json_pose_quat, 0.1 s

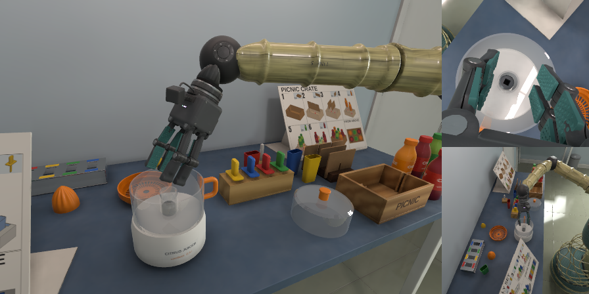R 685 49 174, -14 53 -83, 97 25 0, 52. Base. Camera 291 127 382, 83 -40 -38, -42 -91 3
{"arm": {"position": [0.685, 0.049, 0.174], "rotation": [0.228, -0.585, -0.759, -0.176], "gripper": 0.052}, "base": [0.000, 0.000, 0.000]}

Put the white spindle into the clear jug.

{"arm": {"position": [0.698, 0.026, 0.199], "rotation": [0.220, -0.620, -0.730, -0.187]}}
